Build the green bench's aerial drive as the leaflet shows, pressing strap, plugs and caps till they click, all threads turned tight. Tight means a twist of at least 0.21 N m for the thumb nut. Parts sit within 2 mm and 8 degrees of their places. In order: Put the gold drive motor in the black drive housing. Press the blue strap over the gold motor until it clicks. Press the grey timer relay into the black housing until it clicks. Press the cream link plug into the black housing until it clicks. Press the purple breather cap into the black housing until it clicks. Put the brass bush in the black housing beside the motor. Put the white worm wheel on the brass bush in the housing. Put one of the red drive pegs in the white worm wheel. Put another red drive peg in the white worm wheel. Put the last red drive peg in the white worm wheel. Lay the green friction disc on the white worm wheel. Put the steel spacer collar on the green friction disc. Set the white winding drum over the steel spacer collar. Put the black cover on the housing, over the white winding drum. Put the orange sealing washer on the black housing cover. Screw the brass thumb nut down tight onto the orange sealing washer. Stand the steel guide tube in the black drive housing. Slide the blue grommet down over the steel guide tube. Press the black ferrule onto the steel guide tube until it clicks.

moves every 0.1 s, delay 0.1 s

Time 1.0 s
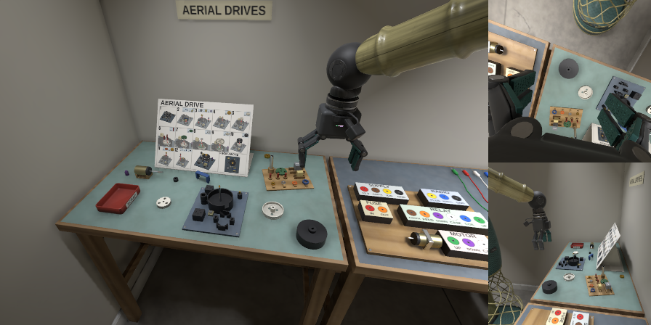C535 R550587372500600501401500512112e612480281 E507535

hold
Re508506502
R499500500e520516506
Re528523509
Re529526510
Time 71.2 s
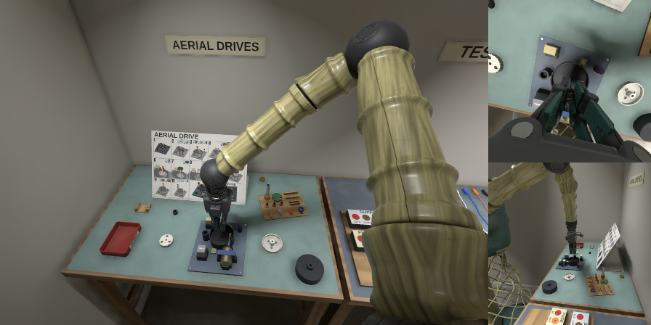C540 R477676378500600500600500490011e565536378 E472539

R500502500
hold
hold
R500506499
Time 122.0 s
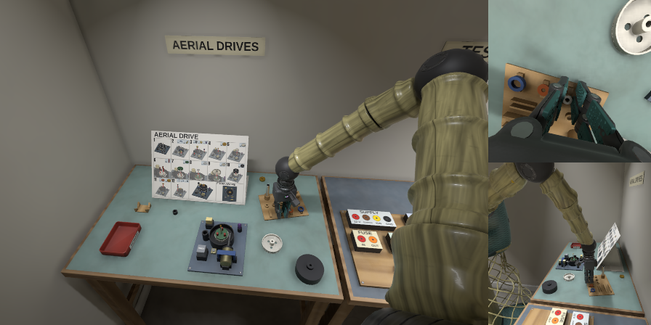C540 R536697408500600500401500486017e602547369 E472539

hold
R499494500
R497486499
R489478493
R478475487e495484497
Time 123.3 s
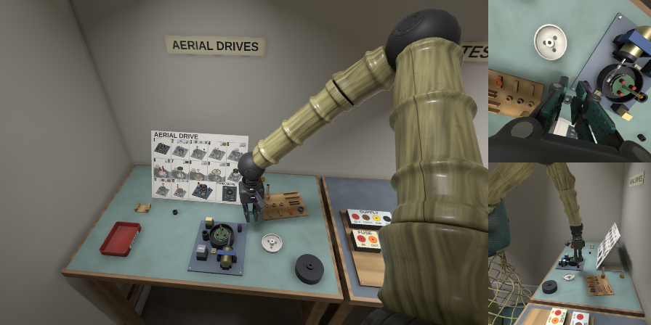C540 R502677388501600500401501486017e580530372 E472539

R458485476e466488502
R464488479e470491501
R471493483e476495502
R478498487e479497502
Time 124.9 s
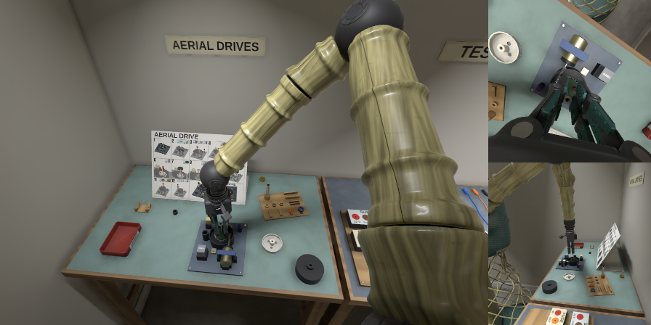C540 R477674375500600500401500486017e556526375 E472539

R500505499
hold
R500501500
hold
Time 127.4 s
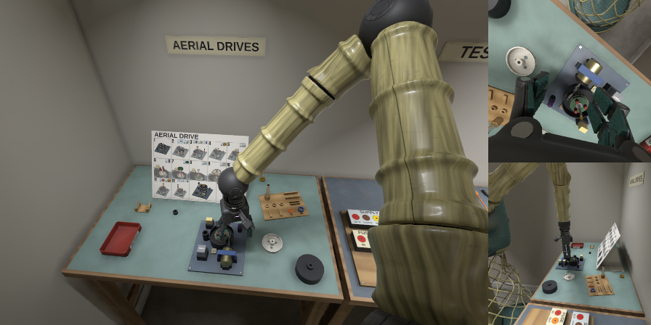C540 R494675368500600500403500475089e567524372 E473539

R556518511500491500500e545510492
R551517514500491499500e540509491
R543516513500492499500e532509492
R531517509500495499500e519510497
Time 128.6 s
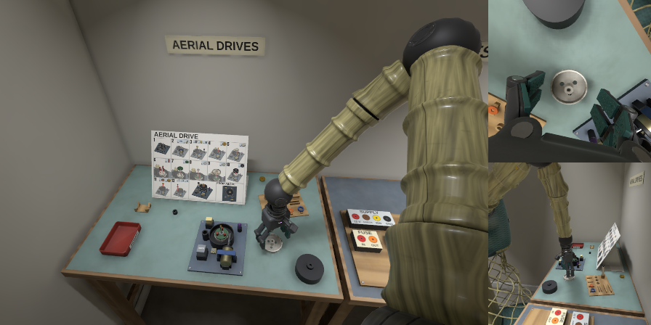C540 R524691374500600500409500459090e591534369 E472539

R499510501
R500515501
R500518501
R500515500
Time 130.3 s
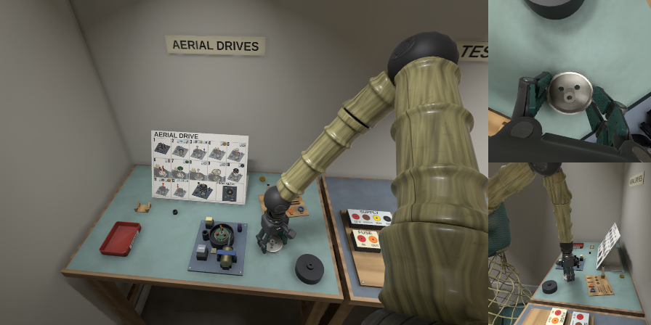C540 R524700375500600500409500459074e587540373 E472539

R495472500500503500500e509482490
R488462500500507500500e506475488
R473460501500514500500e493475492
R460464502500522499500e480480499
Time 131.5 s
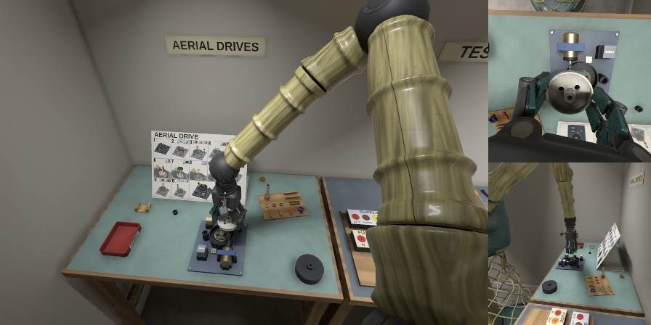C540 R483668378500600500408500539074e562521372 E473539

R490510501
R497508500501502501500
R500505499
R500501499500500500500
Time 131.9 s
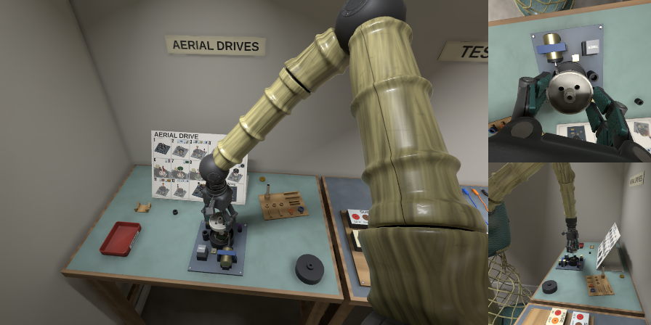C540 R477671378500600500413500549074e555522373 E473539

hold
hold
R500504500
R500507500
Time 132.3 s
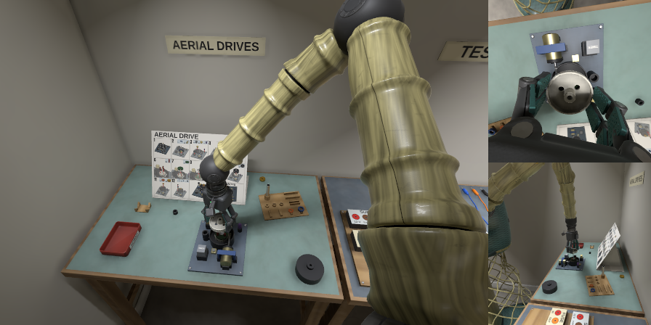C540 R477672378500600500413500549074e555523373 E473539

R500509500
R499508500e498506503
R499507500
R500505500
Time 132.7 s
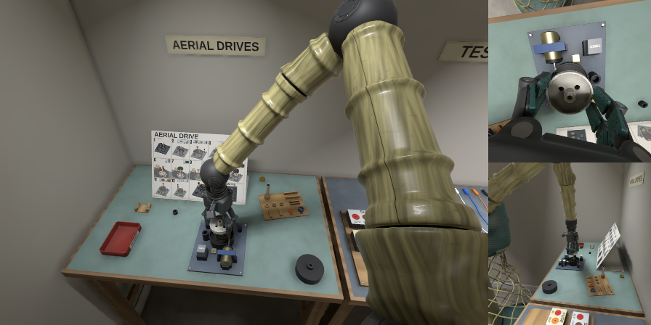C540 R477675378500600500413500549074e553525374 E472539

R500503500
hold
hold
hold
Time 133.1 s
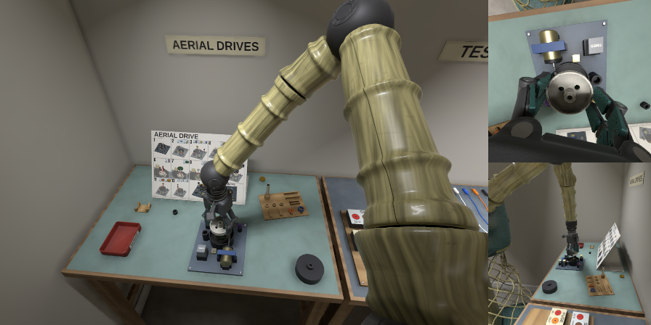C540 R477677378500600500413500549074e552526375 E473539

R500505500
R500510499
R500514499
R500515500e494511505
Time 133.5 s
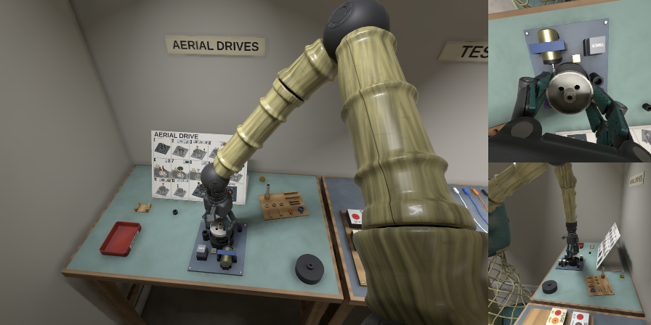C540 R477679378500600500413500549074e551527375 E472539

R500514500
R500510500
R500507499
R500506499
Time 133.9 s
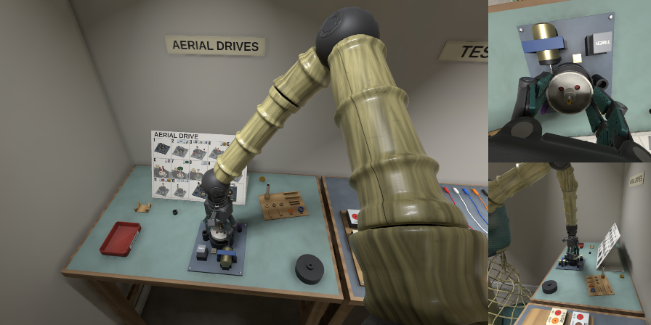C540 R477685378500600500413500549074e548531377 E472539

hold
hold
hold
R499500500500500500510
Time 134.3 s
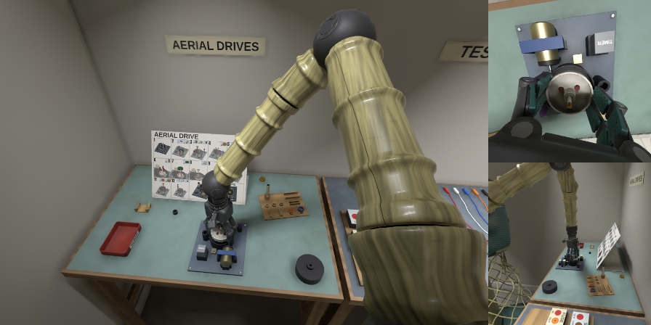C540 R477686378500600500413500549074e547532378 E472539

R499500500500500500508
hold
hold
R500496499
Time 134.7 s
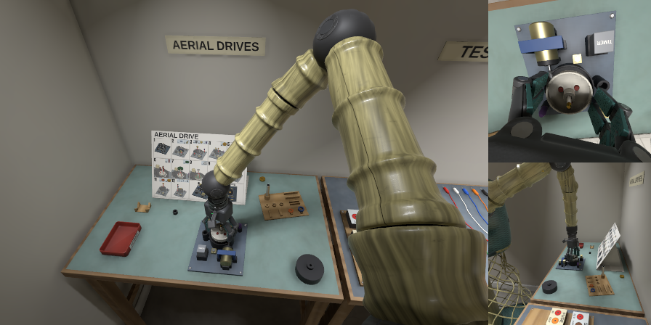C540 R477686378500600500413500549082e547532378 E473539

R500489499
R502478499e514487494
R507467497e523480490
R517466492500501500460e530476487
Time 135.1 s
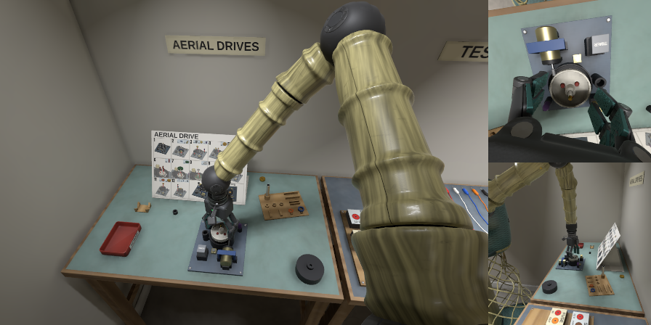C540 R478680378500600500413500549082e550528376 E473539

R532476487500502500460e535480486
R544491482500502500460e538487488
R551503480500502500500e539493490
R555509479e539497490
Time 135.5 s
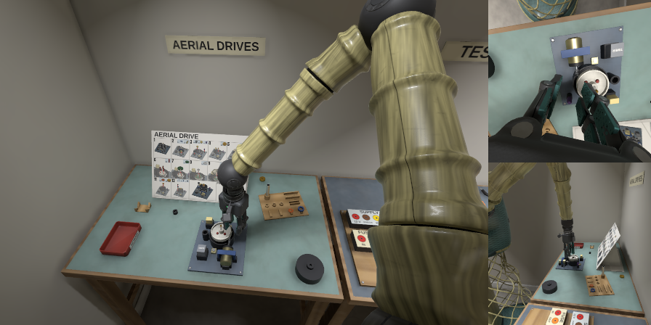C540 R492672372499600501414499551038e565520371 E473539

R556512477499502499500e541502490
R555511477499503499500e544504489
R555511478500503499500e546506487
R555511478500502499500
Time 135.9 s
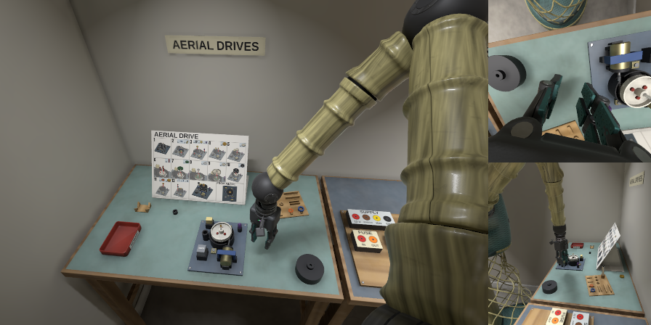C540 R516676363499600500416499554038e583520366 E472539

R555511478500502499500
R552510479500502499500
R547509481500502499500
R539507485500502499500
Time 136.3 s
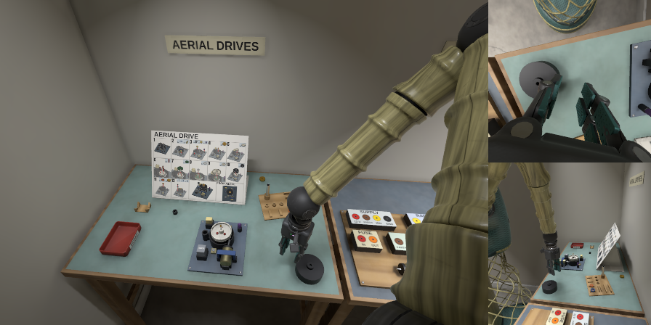C540 R539681354499600500417499556038e605524358 E473539

R531506488
R522504491500501499500
R514503495
R508501497
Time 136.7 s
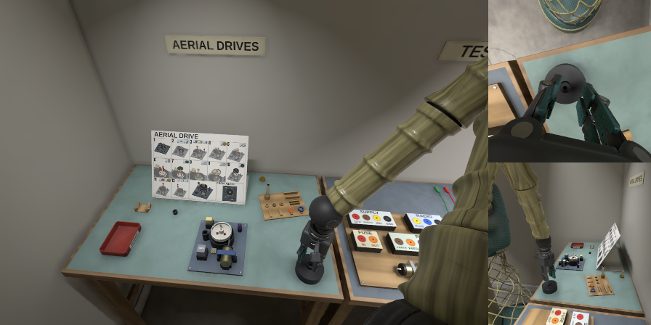C540 R551684349499600500419499558038e617525350 E473539

hold
R500500500
hold
hold
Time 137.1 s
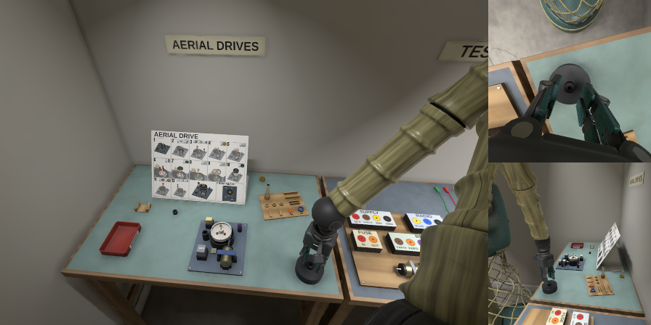C540 R553684348500600500418500558038e618525349 E472539

R500505501
R500510501
R500514501
R500515502
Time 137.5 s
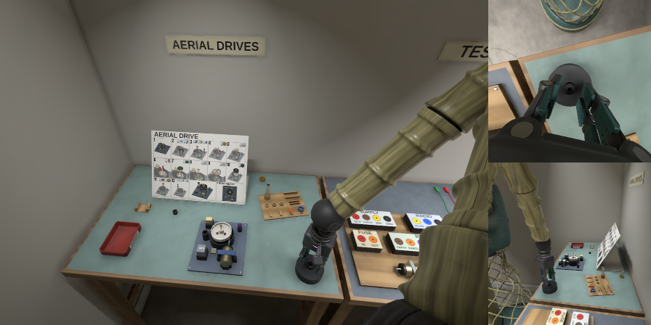C540 R553687349500600500419500558038e619528350 E473539

R500513501
R500508500
R500503499
hold
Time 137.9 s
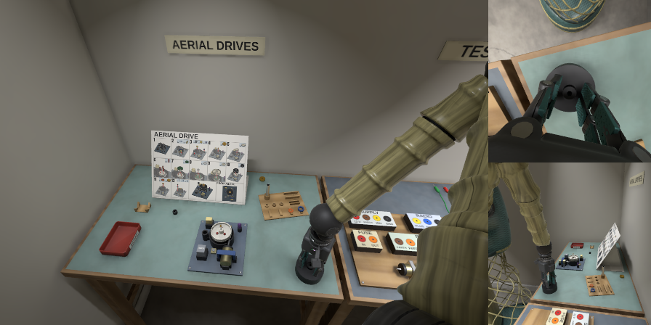C540 R553692349500600500419500558038e620534352 E472539

hold
R499500500500500500472
hold
hold
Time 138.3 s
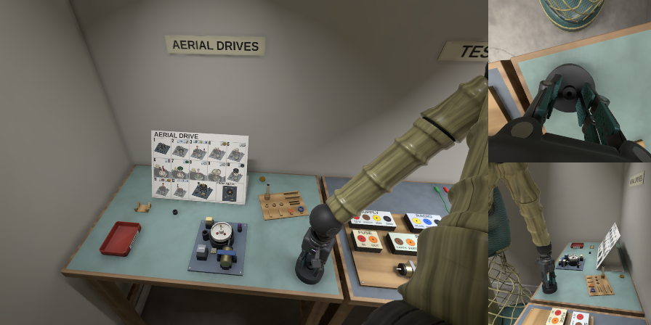C540 R553692349500600500419500558032e620535352 E472539

hold
hold
hold
R499493500
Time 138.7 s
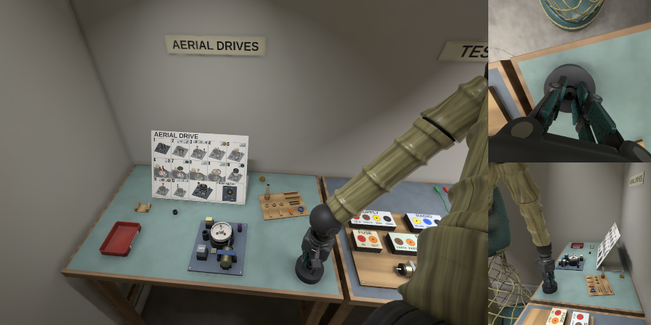C540 R553692349500600500419500558020e620535352 E472539

R497485501
R487477504
R475473508
R462475514
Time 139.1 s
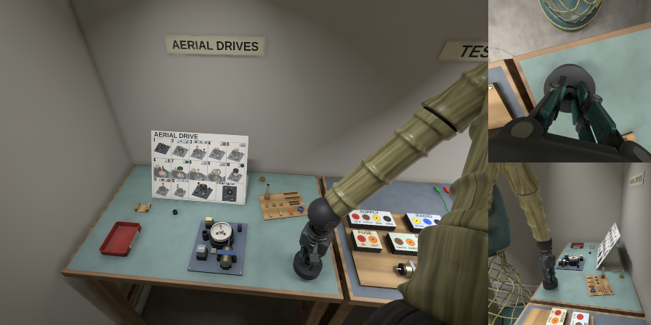C540 R549685351500600501419499558020e617529352 E472539

R451479518
R447481520
R446481521
R446481520
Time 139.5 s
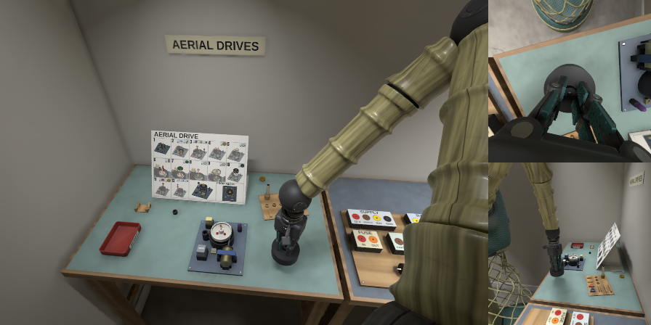C540 R529676358501600500419501558020e601521358 E472539

R446481520
R446481520e461491510
R446481521e464494509
R447482521e466496508
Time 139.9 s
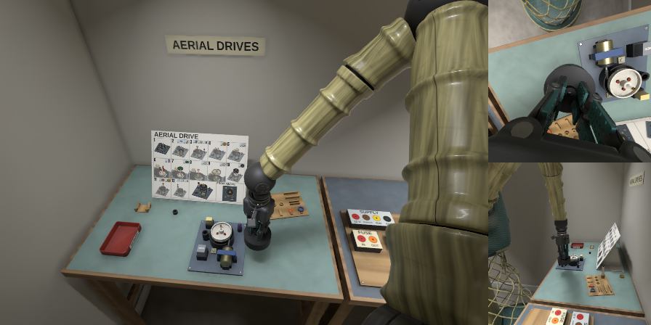C540 R506668367501600500419500558020e581515364 E473539

R448482520e468498507
R453483518e471499505
R459487516e474500505
R470497512e478505506
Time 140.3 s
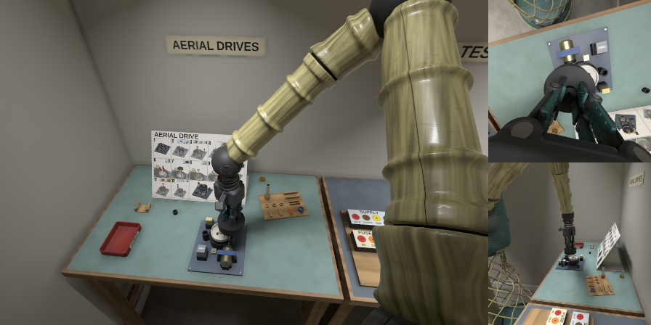C540 R485660375500600500418500558020e567514367 E472539

R479506508e481507507
R489510504e487508506
R496508502e493504503
R500505500e498504502
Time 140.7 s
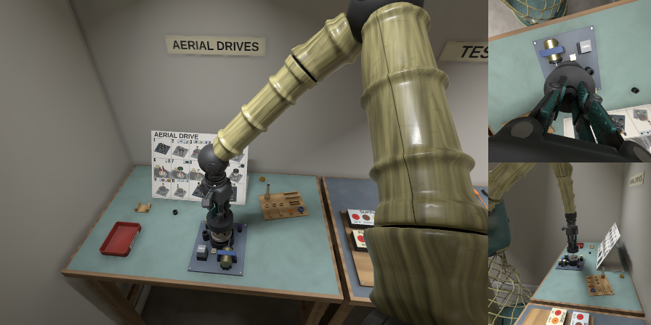C540 R477663378500600500418500558020e558516369 E472539

hold
hold
hold
R500506500
R500513500
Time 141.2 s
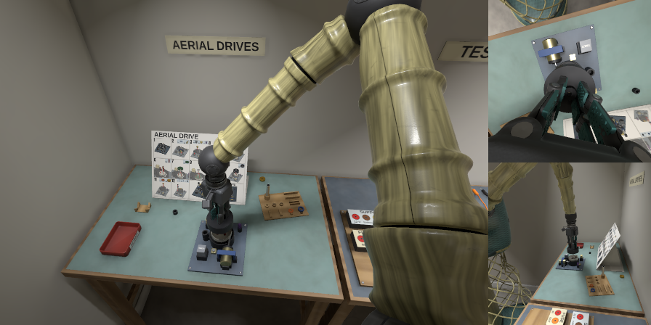C540 R477664378500600500419500558020e558517370 E472539

R500519500
R499521500e489512507
R500518499e492511506
R500513499e494508504
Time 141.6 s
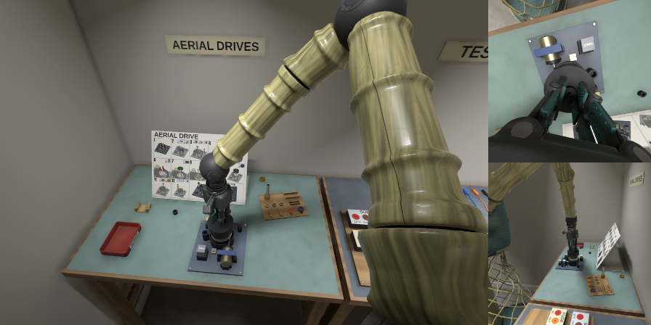C540 R477671378500600500418500558020e554521373 E472539

R500509499e495505503
R500506500e496504502
R500503500e498502501
Re499501500
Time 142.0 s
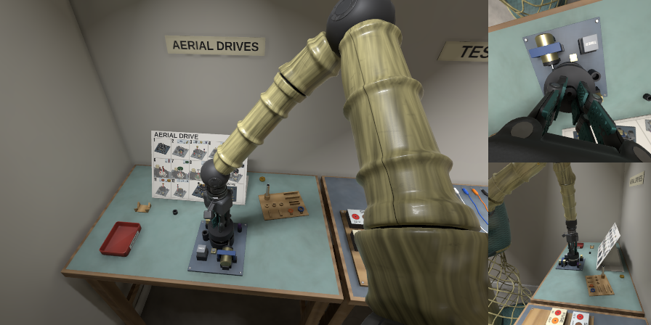C540 R477676378500600500418500558020e551524374 E472539

hold
hold
R500504500
R500508500
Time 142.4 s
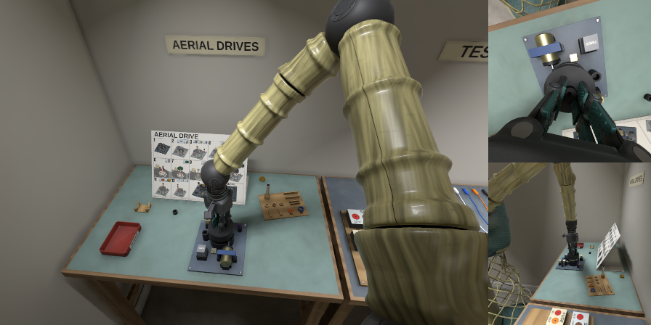C540 R477676378500600500418500558020e551524374 E472539

R500508500
R499506500
hold
hold
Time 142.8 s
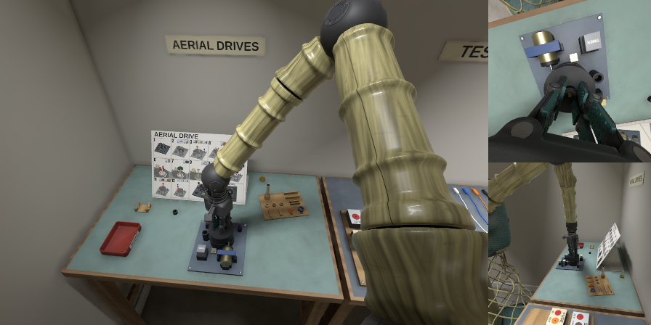C540 R477679378500600500419500558020e549525375 E472539

hold
R500500499500500500510
hold
hold
R500499500
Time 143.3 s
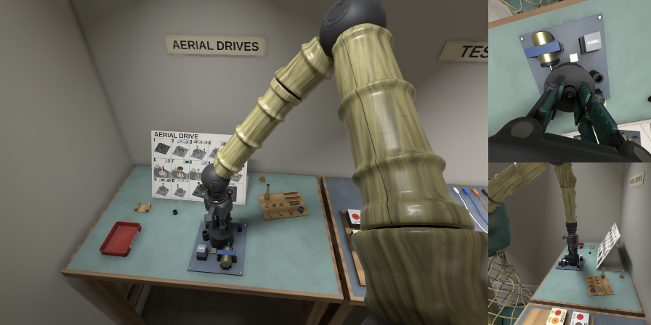C540 R477679378500600500419500558031e549526375 E472539

R500496500e504499500
R500490500e507496498
R503483501500499500500e512491495
R508478504500497500500e520489493
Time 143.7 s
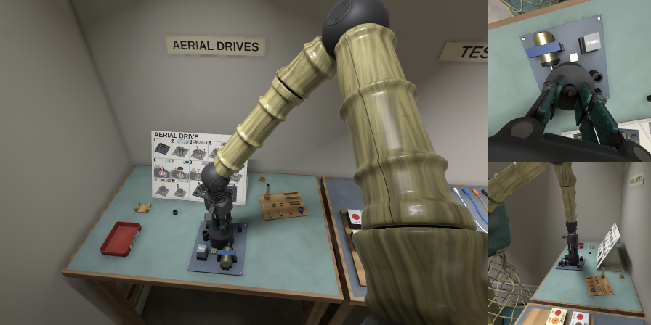C540 R477678378500600500419500558030e550525375 E473539

R519483509500494500506e530493494
R533496515500490500500e538504497
R544507521500487500500e544511498
R549511524500485500500e547514497
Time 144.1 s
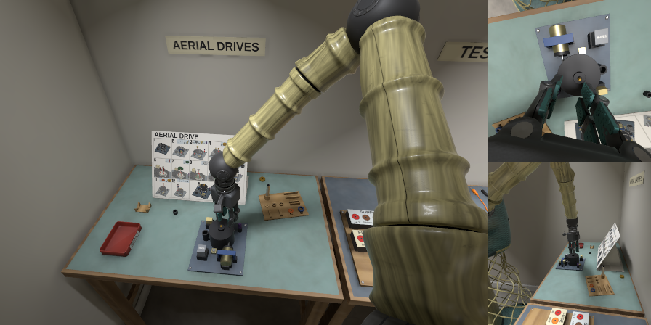C540 R485672383500600500414500550036e563523373 E473539

R551512524500484499500e548516495
R552513524500484499500e547515493
R551513525500484500500e545516492
R551513525500484500500e545516490
